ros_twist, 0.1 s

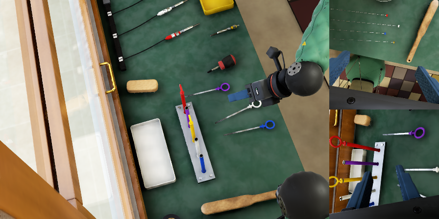R 659 -506 130, 67 -34 -66, -75 -32 -58, 40. L 677 -101 303, 0 0 -100, 0 -100 0, 110. Camera 856 86 1311, 0 -46 -89, -96 24 -13

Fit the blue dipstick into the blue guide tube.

right_twist: {linear: {x: -0.125, y: 0.080, z: -0.052}, angular: {x: 1.15, y: -0.38, z: -1.47}}
right_gripper: {position: 0.040}
left_twist: {linear: {x: 0.000, y: 0.000, z: 0.000}, angular: {x: 0.00, y: 0.00, z: 0.00}}
left_gripper: {position: 0.110}
